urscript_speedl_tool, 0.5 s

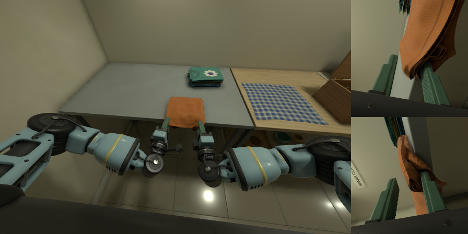R 112 435 323, -3 7 100, -1 100 -7, 33. L -37 434 345, 22 6 97, 1 100 -6, 35. Base. Head 6 49. Camera 1253, 0 75 66, 100 0 0

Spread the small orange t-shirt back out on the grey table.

speedl(in_tool([0.000, 0.001, 0.004, 0.00, 0.00, 0.00]), a=5) # right
rq_move(179) # right
speedl(in_tool([-0.001, 0.000, 0.002, 0.00, 0.00, 0.00]), a=5) # left
rq_move(175) # left
set_base([0.000, 0.000, 0.000])
set_head([0.00, 0.00])
